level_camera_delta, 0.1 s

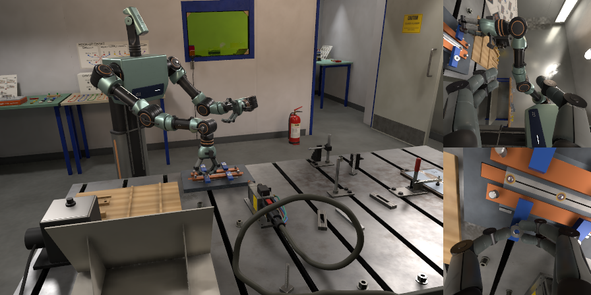R -94 648 1412, -6 100 -5, 85 8 52, 12, tips 0 -18 130, 12 10 130, -12 13 130. L 0 413 1677, -66 4 -75, -8 -100 2, 64, tips 0 41 146, 12 -40 147, -12 -40 147. Base. Camera 707, -1 34 94, 100 4 0

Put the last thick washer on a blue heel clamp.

R500503500500500500488t500504498i500499499m500496498 L500500500500500500499t500499500i500500500m500500500 B500500500
